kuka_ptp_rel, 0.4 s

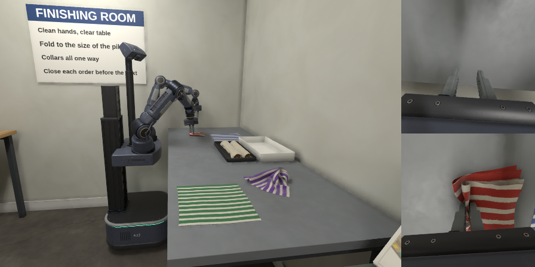R joints -28 48 23 89 -41 62 -21, 425 93 15, 12 0 -99, 99 0 12, 7. L joints 3 19 1 88 -22 73 -86, 472 298 102, 0 0 -100, -100 0 0, 32. Torso joints 368. Base. Camera 235 -1595 401, 15 96 -22, 99 -15 1

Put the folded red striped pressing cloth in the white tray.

R: PTP_REL {A1 -0.06, A2 -0.07, A3 -0.06, A4 -0.39, A5 -0.05, A6 0.33, A7 -0.24}
R: GRIP(6.9)
